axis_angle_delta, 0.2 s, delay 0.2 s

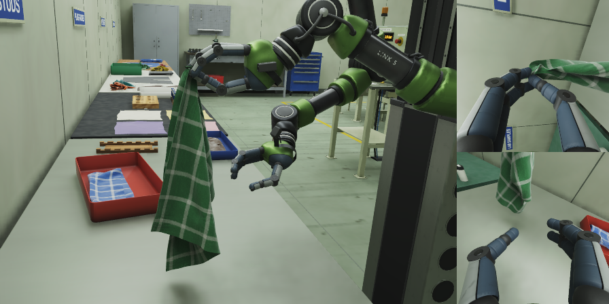R 365 -33 983, 83 42 -37, 53 -80 29, 46, tips 0 -32 146, 12 31 147, -12 31 147. L 507 122 1247, 99 -9 -14, -14 0 -99, 0, tips 0 1 145, 12 -9 147, -12 -2 146. Base. Camera 618 836 1316, -22 -93 -29, -97 22 4

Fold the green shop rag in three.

right position: 0.9 -2.8 0.0; rotation: 0.17 0.38 0.91 4.3; gripper: 4.6; thumb: 0.0 0.0 0.0; index: 0.0 0.0 0.0; middle: 0.0 0.0 0.0
left position: 0.1 -0.6 -0.3; rotation: 0.00 0.00 -1.00 12.9; gripper: 0.0; thumb: 0.0 -2.1 -1.3; index: 0.0 2.0 -1.0; middle: 0.0 1.4 -0.8
base: 0.0 0.0 0.0
